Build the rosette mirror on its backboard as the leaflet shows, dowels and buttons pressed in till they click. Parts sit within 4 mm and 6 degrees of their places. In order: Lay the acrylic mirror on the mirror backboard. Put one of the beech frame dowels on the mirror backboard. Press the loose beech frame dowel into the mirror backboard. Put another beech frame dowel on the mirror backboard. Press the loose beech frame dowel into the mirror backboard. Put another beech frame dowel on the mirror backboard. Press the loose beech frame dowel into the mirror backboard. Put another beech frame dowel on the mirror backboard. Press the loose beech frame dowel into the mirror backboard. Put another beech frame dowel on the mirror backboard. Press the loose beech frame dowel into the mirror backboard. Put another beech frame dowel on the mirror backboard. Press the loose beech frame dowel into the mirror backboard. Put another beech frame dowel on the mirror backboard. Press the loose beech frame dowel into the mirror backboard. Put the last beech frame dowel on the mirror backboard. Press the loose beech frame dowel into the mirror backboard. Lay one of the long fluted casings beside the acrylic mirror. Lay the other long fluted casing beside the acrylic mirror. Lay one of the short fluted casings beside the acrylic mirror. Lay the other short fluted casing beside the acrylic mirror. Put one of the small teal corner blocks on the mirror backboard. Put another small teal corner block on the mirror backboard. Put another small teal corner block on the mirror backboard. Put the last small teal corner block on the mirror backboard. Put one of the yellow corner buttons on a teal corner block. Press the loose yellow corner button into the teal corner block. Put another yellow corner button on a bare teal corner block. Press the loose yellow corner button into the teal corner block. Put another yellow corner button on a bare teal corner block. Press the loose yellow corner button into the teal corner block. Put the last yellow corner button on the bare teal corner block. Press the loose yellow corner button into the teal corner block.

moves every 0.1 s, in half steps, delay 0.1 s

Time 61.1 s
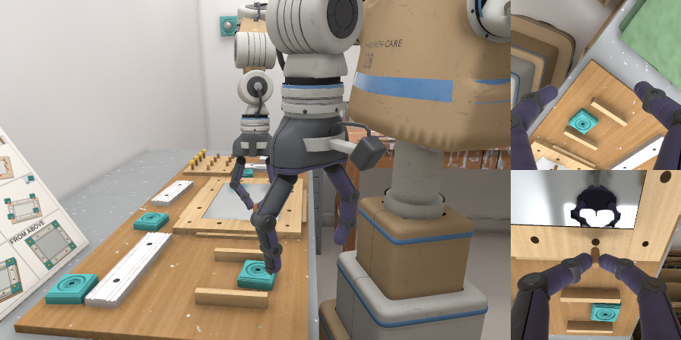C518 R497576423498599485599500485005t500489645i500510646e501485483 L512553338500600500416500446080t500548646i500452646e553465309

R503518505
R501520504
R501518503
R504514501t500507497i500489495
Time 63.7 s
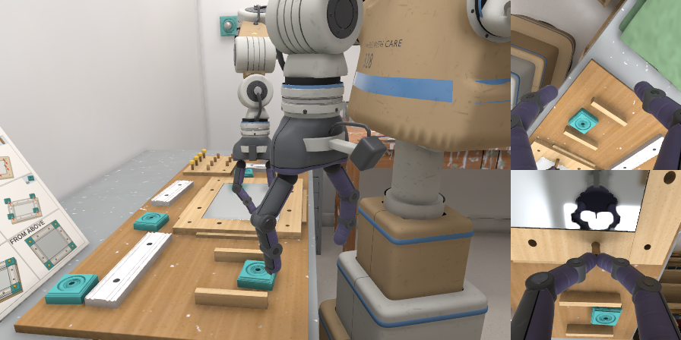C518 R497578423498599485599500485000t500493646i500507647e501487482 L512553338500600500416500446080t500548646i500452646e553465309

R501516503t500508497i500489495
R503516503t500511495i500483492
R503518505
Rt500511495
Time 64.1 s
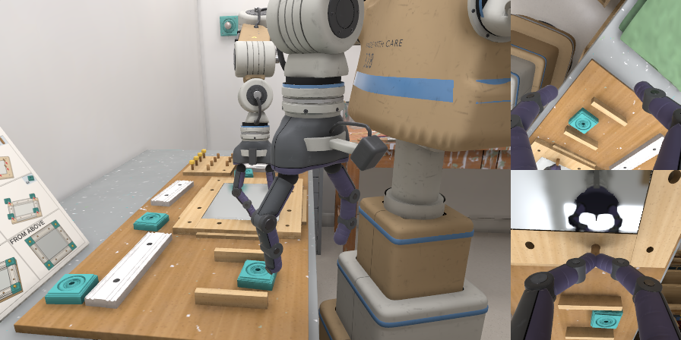C518 R497580423498599485599500485000t500493646i500506646e502488482 L512553338500600500416500446080t500548646i500452646e553465309

hold
hold
R500488506t500509496i500485493e500486500
R500468515t500501498i500496497
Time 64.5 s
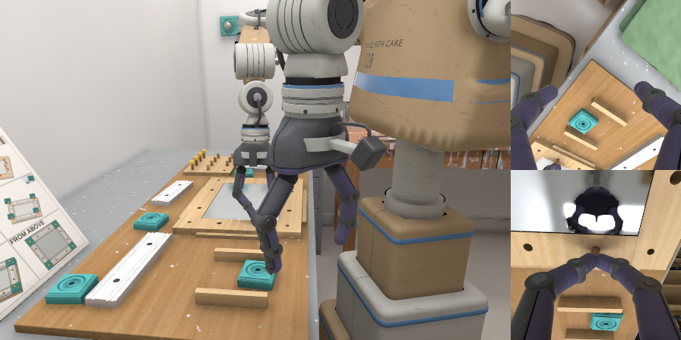C518 R497580423498599485599500485000t500494645i500506646e502489482 L512553338500600501416500446080t500548646i500452646e553465309

R494460540503500499500t500492500i500507500
R489466570t500489501i500512501
R483480589504500499500i500511501
R479490600
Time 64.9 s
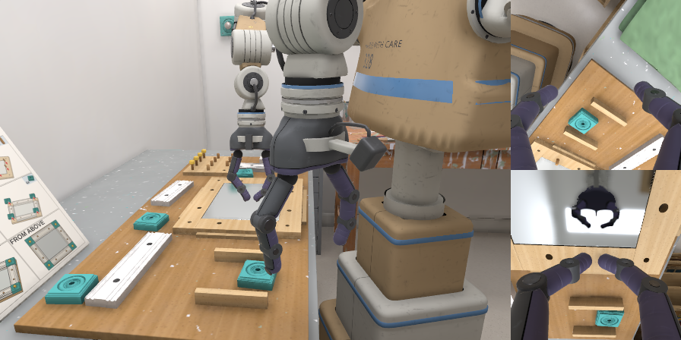C518 R494573436498599487599500485013t500484646i500514646e498482494 L512553338500600500416500446080t500548646i500452646e553465309

R479496602504500499500t500498500
R480498605504500499500
R480498605504500499500e504490581
R481498603504498499500e509486578
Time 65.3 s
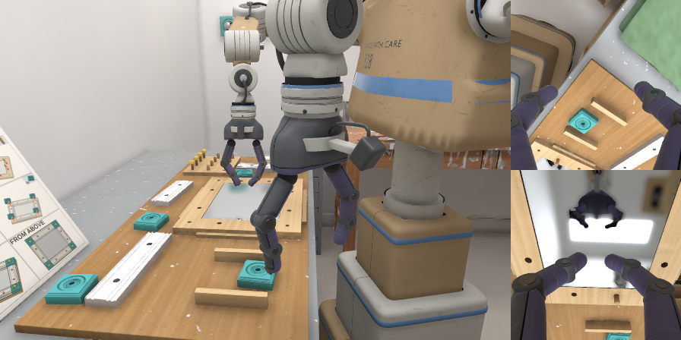C518 R490573459498599490599500485018t500482646i500517646e498480514 L512553338500600501416500446080t500548646i500452646e553465309

R481496603505500497500
R481496603505500497500
R479498602504500499500
R479500602506500500500
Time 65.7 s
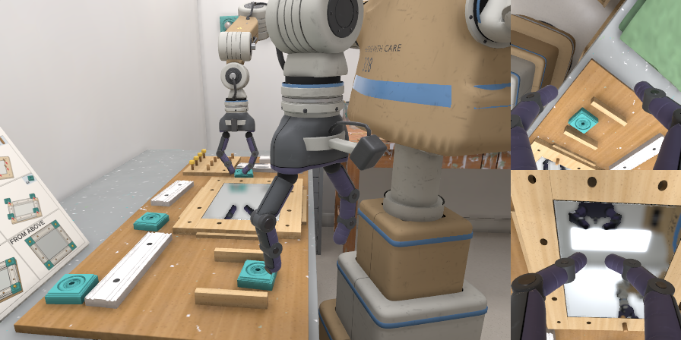C518 R486573478499600492599500486018t500482646i500517646e501478527 L512553338500600501416500446080t500548646i500452646e553466308

R481498601
R479498600504500499500e527492556
R479498600504500499500e526492546
R479498600506500500500e525496541
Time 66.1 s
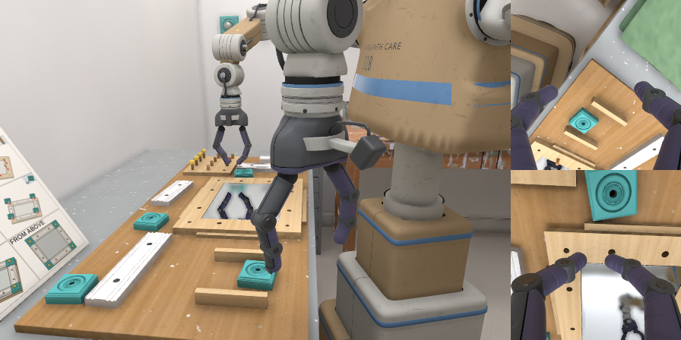C518 R480573504500600496599499486018t500482646i500517646e509477545 L512552338500600501416500446080t500548646i500452646e553465309

R482498599e525500535
R481498601504500501500
R482504593506500502500
R482510585
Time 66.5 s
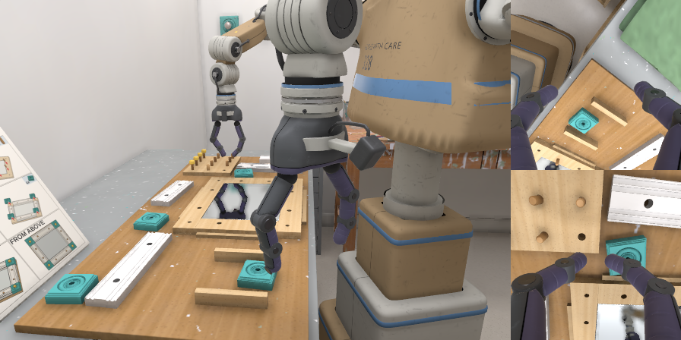C518 R477573523500600498599500486018t500482646i500517646e514477552 L512553338500600500416500446080t500548646i500452646e553465309

R488516559504500499500
R494518532e497518503
R500512513e497518501
hold
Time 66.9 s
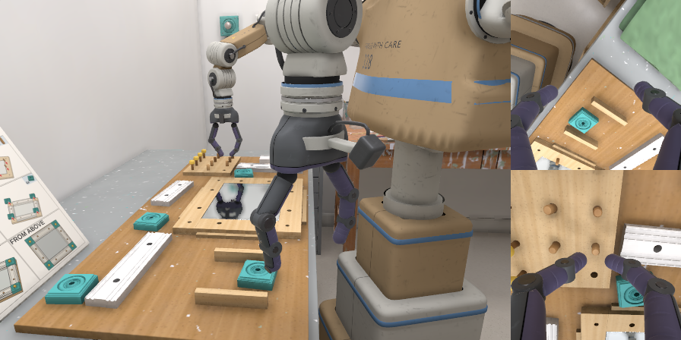C518 R474577534501600500599499486018t500482646i500517646e516481555 L512552338500600500416500446080t500548646i500452646e553465309

hold
hold
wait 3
R503496497
hold
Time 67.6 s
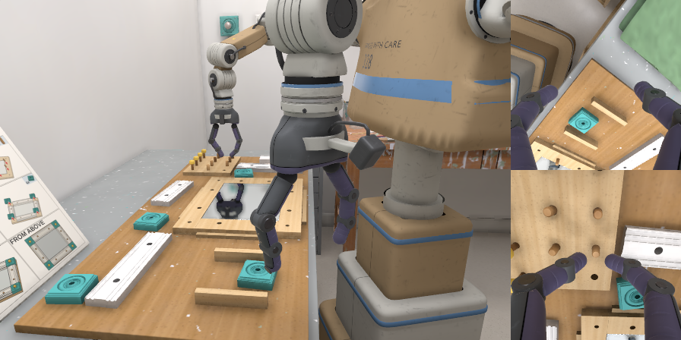C518 R474577534500600501599500486018t500482646i500517646e516481555 L512553338500600500416500446080t500548646i500452646e553465309

hold
hold
R503504499
R503512499
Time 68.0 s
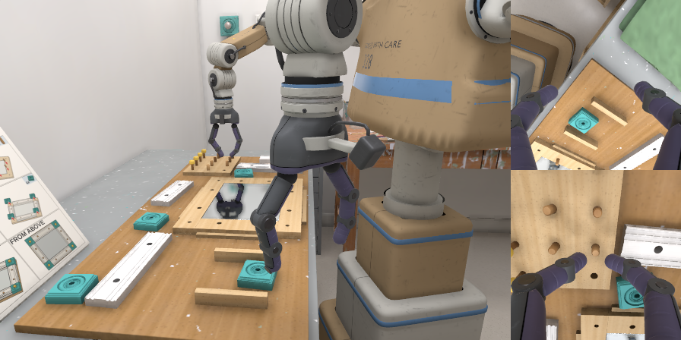C518 R474578534500600501599500486018t500482646i500517646e516481554 L512553338500600500416500446080t500548646i500452646e553465309

R502518501
R500522500499502502500
R503520499
R503512499
